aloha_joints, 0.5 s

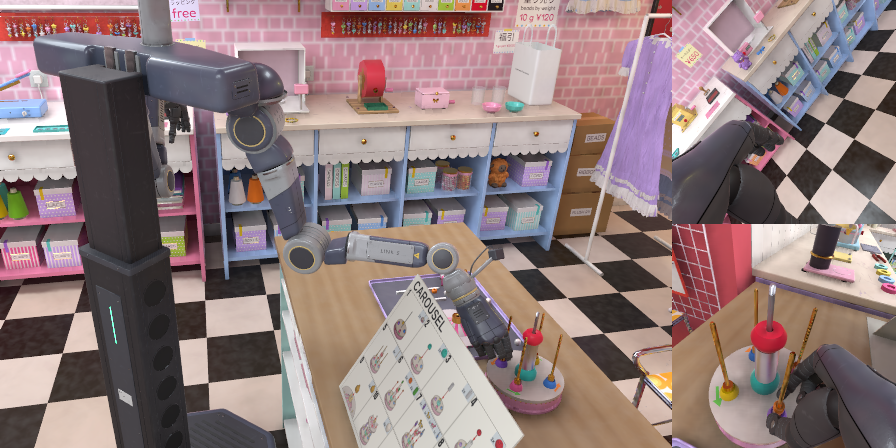R joints 65 25 8 67 -28 -53 79, 221 -750 74, 34 -31 -88, -69 -72 -1, 9, tips 16 29 124, 15 61 126, 6 44 71, -10 41 63, -22 40 56. L joints 21 27 11 122 1 -113 -9, 410 368 289, 0 0 -100, -92 -39 1, 96, tips 15 12 123, 21 -106 124, 4 -106 125, -13 -107 122, -28 -104 102. Torso joints 686. Base. Camera -823 -962 858, 76 47 -44, 53 -85 3
[0.364, 0.473, 0.195, 2.135, 0.013, -1.966, -0.153, 1.00, 0.015, 0.012, 0.123, 0.021, -0.106, 0.124, 0.004, -0.106, 0.125, -0.013, -0.107, 0.122, -0.028, -0.104, 0.102, 1.138, 0.433, 0.138, 1.163, -0.495, -0.931, 1.380, 0.09, 0.016, 0.029, 0.124, 0.015, 0.061, 0.126, 0.006, 0.044, 0.071, -0.010, 0.041, 0.063, -0.022, 0.040, 0.056, 0.686, 0.000, 0.000, 0.000]

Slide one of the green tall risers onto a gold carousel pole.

[0.364, 0.473, 0.195, 2.135, 0.013, -1.966, -0.153, 1.00, 0.015, 0.012, 0.123, 0.021, -0.106, 0.124, 0.004, -0.106, 0.125, -0.013, -0.107, 0.122, -0.028, -0.104, 0.102, 1.138, 0.434, 0.139, 1.169, -0.493, -0.936, 1.375, 0.15, 0.016, 0.026, 0.124, 0.015, 0.066, 0.125, 0.006, 0.044, 0.073, -0.010, 0.041, 0.065, -0.021, 0.039, 0.059, 0.686, 0.000, 0.000, 0.000]
